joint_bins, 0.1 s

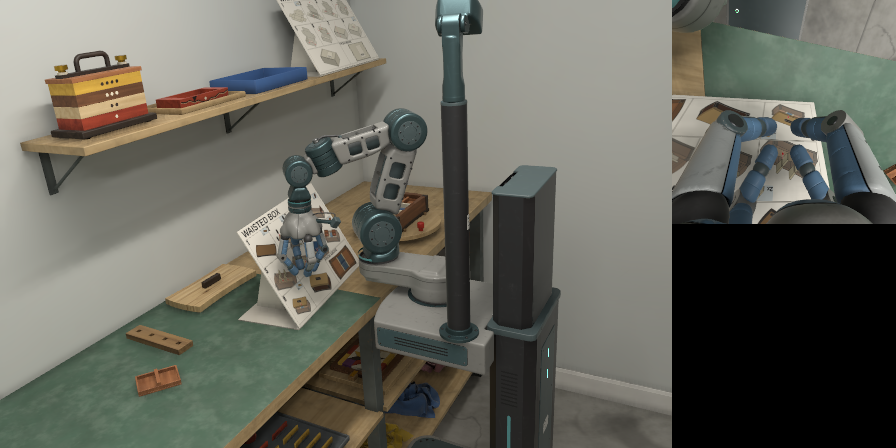R joints -2 -40 -28 139 0 66 -13, 375 144 149, 4 3 -100, 56 82 5, 31, tips 0 -25 158, 24 0 157, 0 25 157, -25 0 158. Torso joints 579. Base. Camera -527 1327 817, 52 -78 -35, -85 -52 -9

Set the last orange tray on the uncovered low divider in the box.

117 127 138 121 130 125 130 50 128 128 128 128 128 128 128 128 128 128 128 128 128 128 128 128
